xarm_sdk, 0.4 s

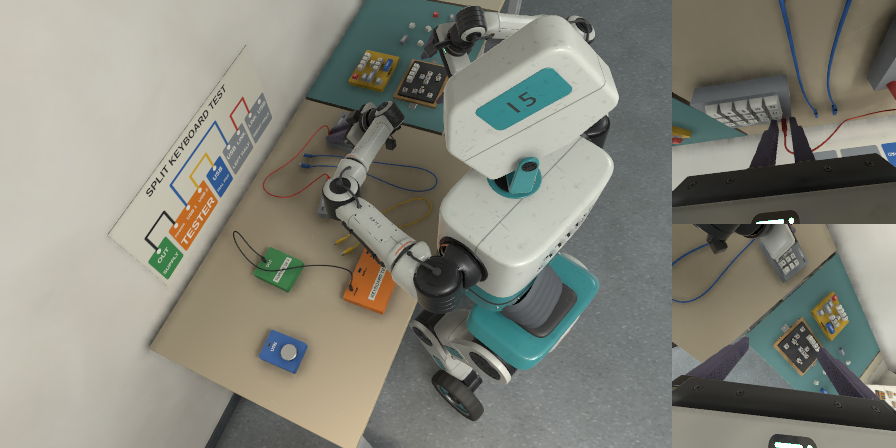R 488 -261 980, 41 -2 -91, 81 -45 37, 128. L 655 0 845, 72 24 -65, -32 95 0, 21. Base. Camera -163 544 2017, 43 -25 -87, -69 -71 -14
right.set_servo_cartesian([488.1, -261.1, 980.1, 158.0, -9.7, 64.8])
right.set_gripper_position(850)
left.set_servo_cartesian([655.2, 0.4, 845.0, -179.8, 49.8, -161.2])
left.set_gripper_position(142)
base.move(0.0, 0.0, 0.0)

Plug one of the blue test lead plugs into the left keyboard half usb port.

right.set_servo_cartesian([488.1, -261.1, 980.0, 158.0, -9.7, 64.8])
left.set_servo_cartesian([633.8, -3.6, 877.9, -176.4, 47.0, -158.4])
base.move(0.1, 0.0, 0.0)
